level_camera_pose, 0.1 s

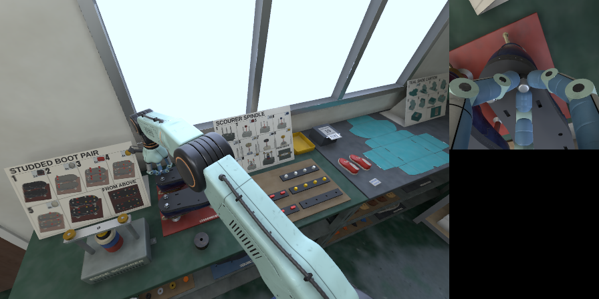R -271 618 530, -1 100 0, 53 1 85, 11, tips 0 -14 146, 12 6 146, -12 7 146. Base. Camera 767, 0 68 73, 100 0 0
R432655383499600500553501585011t500500500i500500500m500500500 B500500500

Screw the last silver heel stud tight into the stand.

R432654383500600500585500553000t500511494i483495491m514489491
